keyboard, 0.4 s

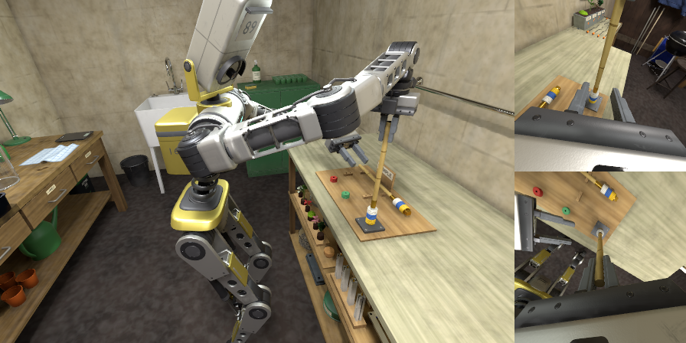R 341 294 677, -1 100 0, 80 0 -60, 13. L 307 412 762, 33 42 -84, -93 0 -37, 40. Base. Camera 627, -3 49 87, 100 7 0

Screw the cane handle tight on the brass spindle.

R> a1 w1 e50 x13
